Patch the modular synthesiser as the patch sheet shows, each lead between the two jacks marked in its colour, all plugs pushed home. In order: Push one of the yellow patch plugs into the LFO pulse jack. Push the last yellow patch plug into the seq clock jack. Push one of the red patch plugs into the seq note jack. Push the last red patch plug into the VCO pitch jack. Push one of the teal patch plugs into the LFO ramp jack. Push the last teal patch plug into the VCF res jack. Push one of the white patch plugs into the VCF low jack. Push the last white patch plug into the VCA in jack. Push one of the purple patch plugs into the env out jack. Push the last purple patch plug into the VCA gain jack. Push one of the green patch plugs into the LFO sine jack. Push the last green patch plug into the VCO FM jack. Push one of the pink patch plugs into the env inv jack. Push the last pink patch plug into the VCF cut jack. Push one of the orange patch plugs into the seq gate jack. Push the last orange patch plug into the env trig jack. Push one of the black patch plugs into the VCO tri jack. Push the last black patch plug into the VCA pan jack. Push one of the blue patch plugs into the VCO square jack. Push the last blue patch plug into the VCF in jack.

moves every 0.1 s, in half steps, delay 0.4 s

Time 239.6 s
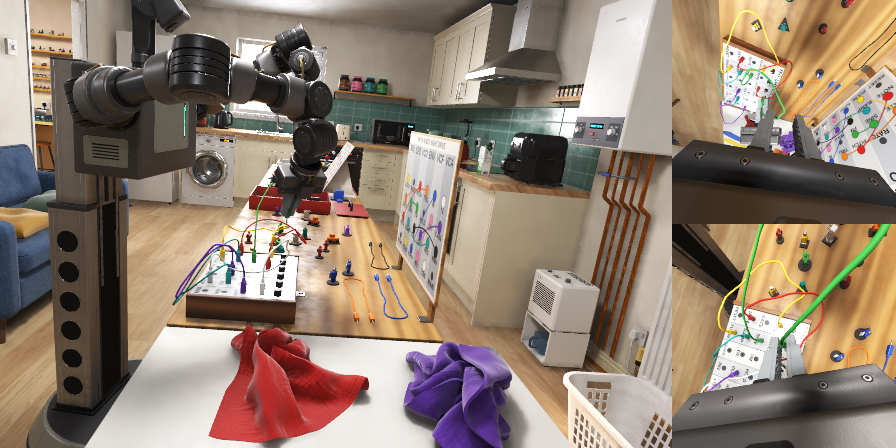C513 R472561516469585542580499560009e438485458 L479523560508593465598500521026e458457645

R476538475500482503500 L464538628520512503500e482502582
R488526487 L466540631520512503500e477502583
R495510494500496500500 L465538632520512503500e472502579
R497502500 L464536628520512503500e464492572
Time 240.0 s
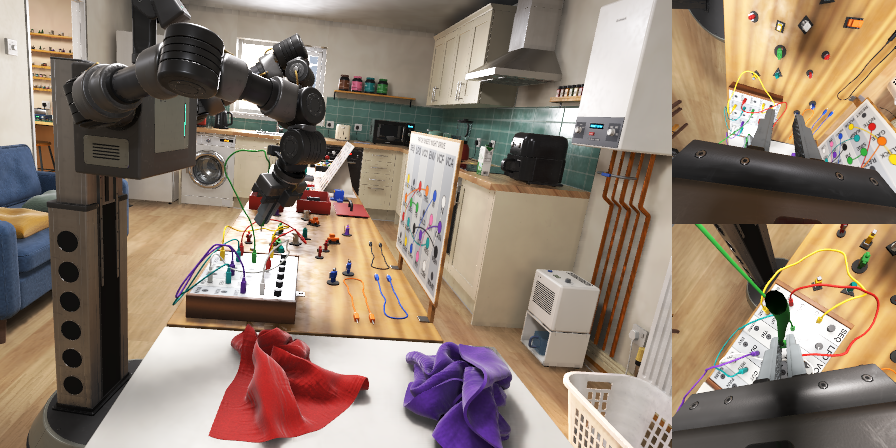C513 R460566505458584533562500579009e436485456 L472529585504597476599499513026e456458662

L466532624520512503500e461490567
L469530611518512501500e464494562
L474528598516510501500e466492551
L481522577513506500500e469486536
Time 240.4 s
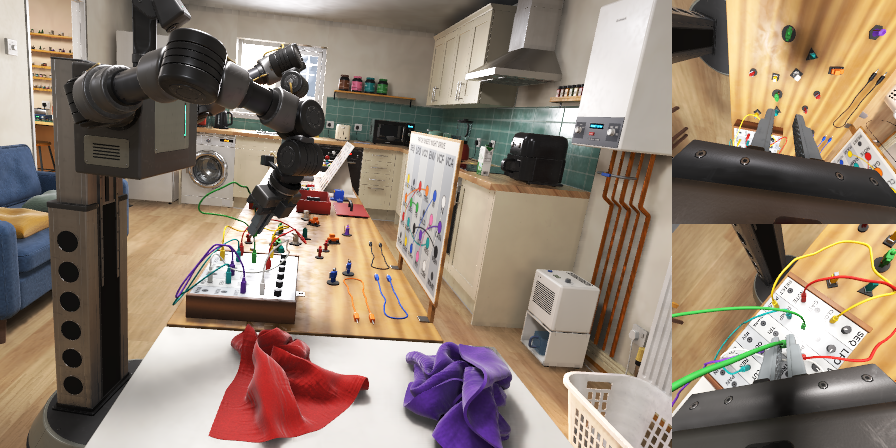C513 R459569504455584532558500582009e437486456 L465537610501599487600499505026e451458678

L485516556508504501500e477490525
L490508533506504501500
hold
hold
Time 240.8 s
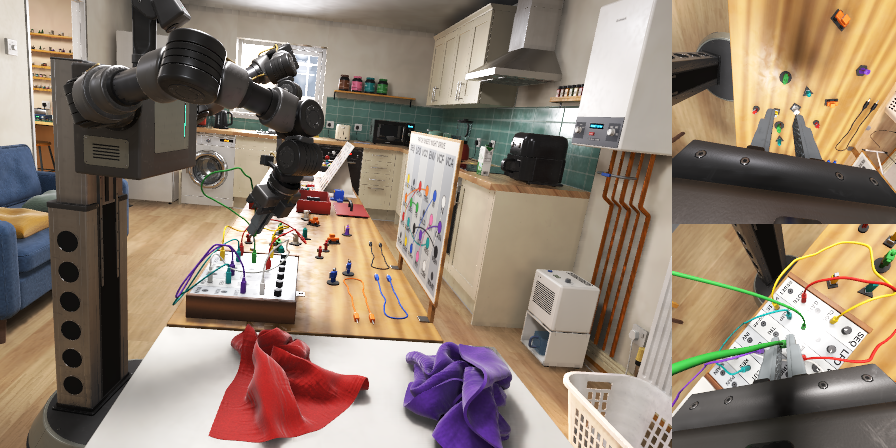C513 R459569504455584532558500582009e437486456 L460542629500600497600500499026e444456688

L500500500
hold
hold
hold
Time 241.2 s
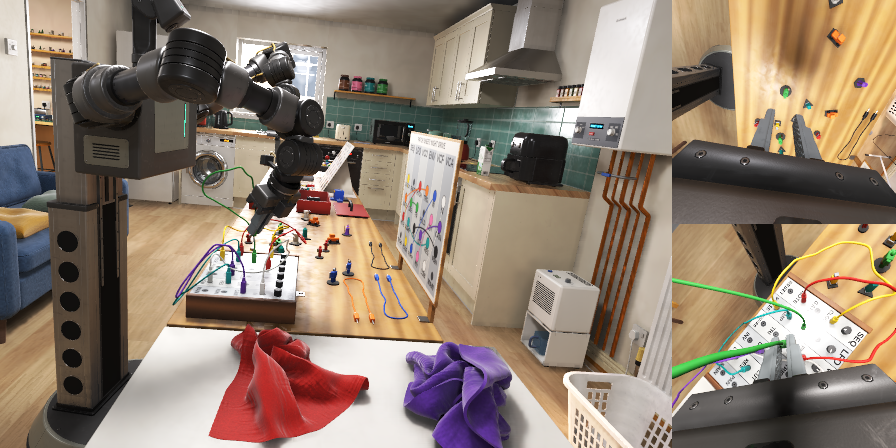C513 R459569504456584532558500582009e437486456 L459543633500600500600500497026e442456690

R500516500
R500534500
R499554498
R499562498e508530501
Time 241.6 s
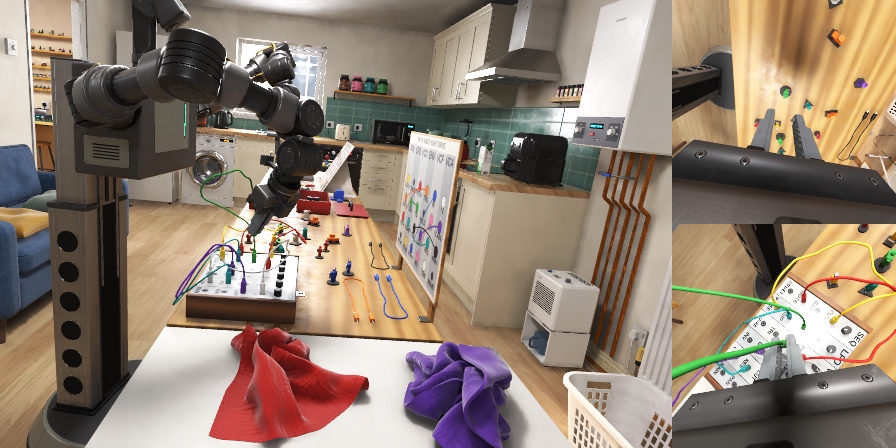C513 R459569504456584532558500581009e437486456 L459543633500600500600500497026e442456690

R498554501502500499500
R498540501
R498522501
hold
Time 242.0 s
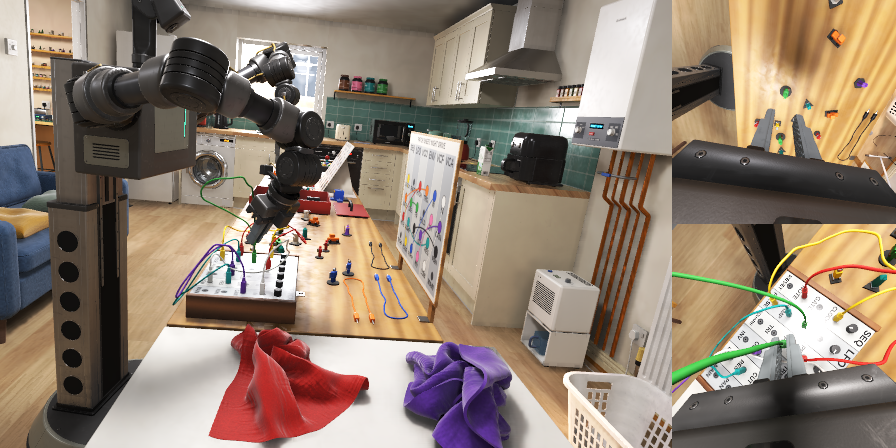C513 R459578504455584532558500582009e438491456 L459543633500600500600500497026e442456690

R500502500
hold
hold
hold
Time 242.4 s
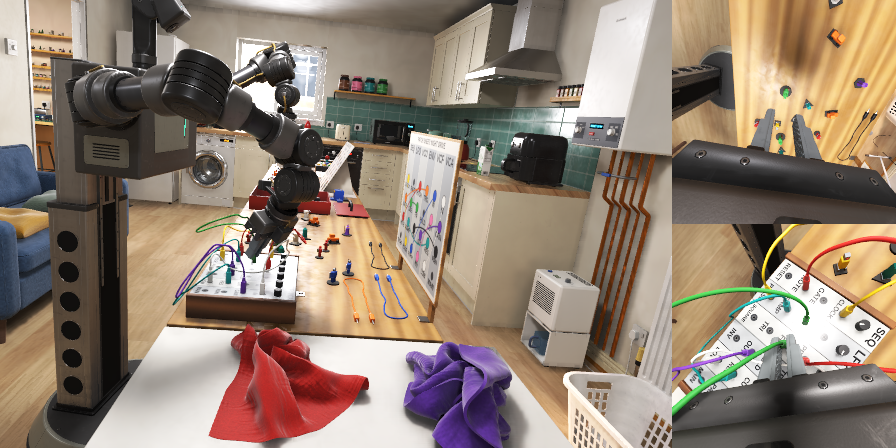C513 R458583504456584532558499582009e439494456 L459543633500600500600500497026e442456690

hold
hold
hold
R498504501
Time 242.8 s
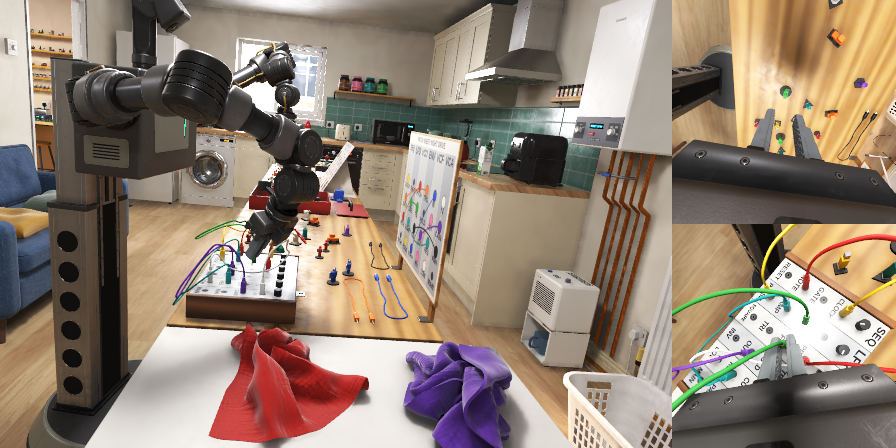C513 R458583504456584532558499582009e439494456 L459543633500600500600500497026e442456690

R498506501
R498510501
R500512500
R500514500
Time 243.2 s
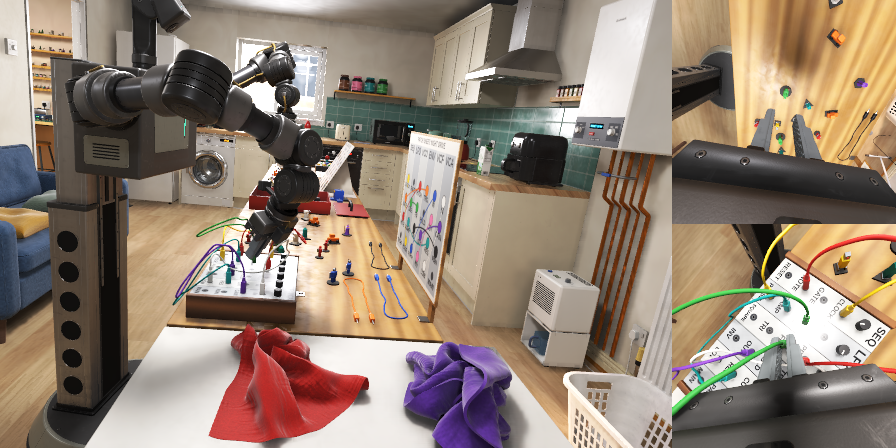C513 R458584504456584532558499582009e439494456 L459543633500600500600500497026e442456690

R500514500
R500516500
R500518500
R500520500
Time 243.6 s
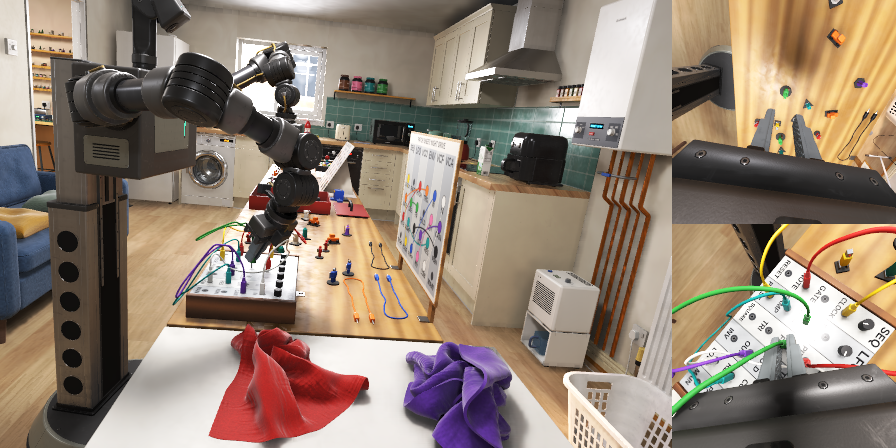C513 R458586504456584532558499582009e439496457 L459543633500600500600500497026e442456690

R500522500
R500524500
R500520500
hold
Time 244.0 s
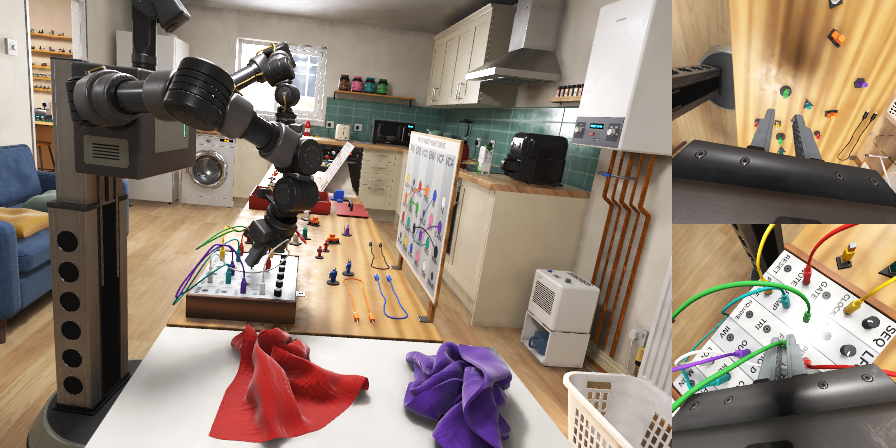C513 R458588504455584532558499582009e440497457 L458543633500600500600500497026e442456690

hold
R499510498
R499500498
hold
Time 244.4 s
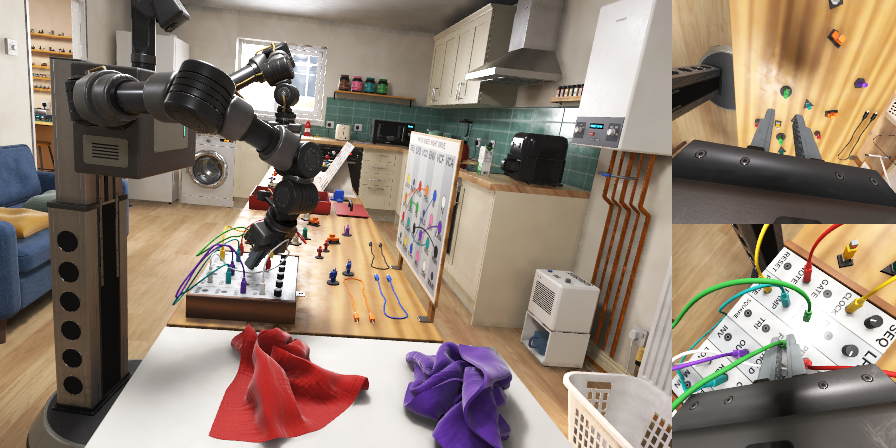C513 R458589504456584532558499582009e440498458 L458543633500600500600500497026e443456690

R500498500
hold
hold
hold
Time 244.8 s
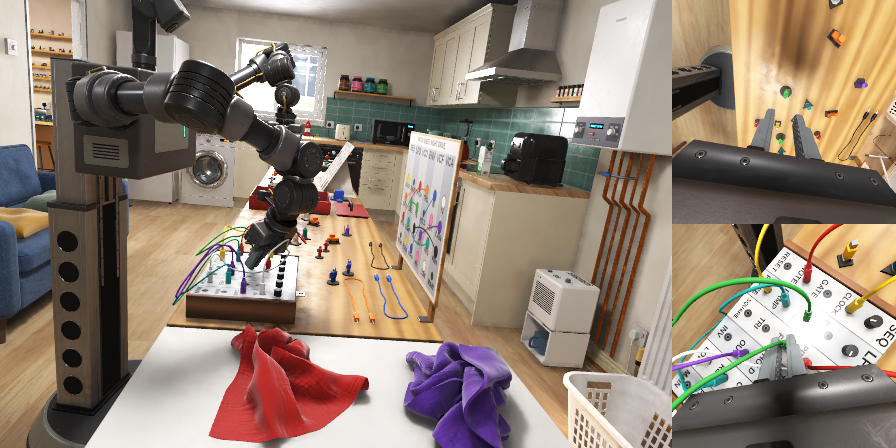C513 R458589504456584532558499582009e440498457 L459544633500600500600500497026e442456690

hold
hold
hold
R500496500
hold
hold
R500496500500500500510
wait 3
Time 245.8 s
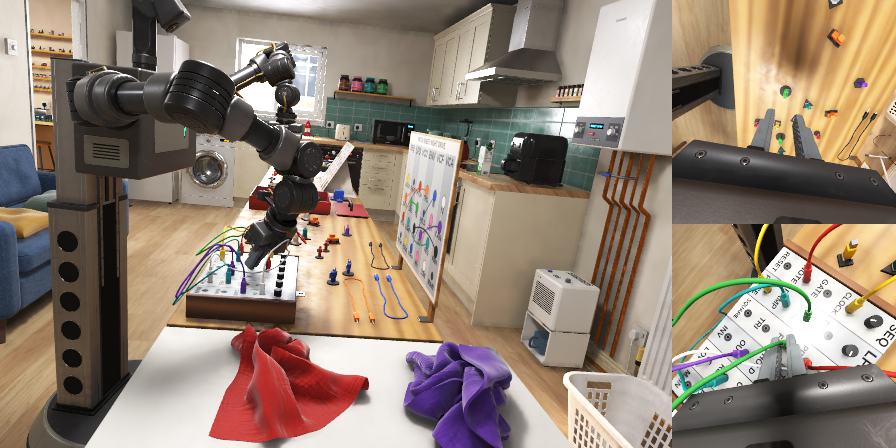C513 R458589504456584532558499582009e440498457 L459543633500600500600500497026e442456690

R505492496
R511478492
R520460487
R525444483
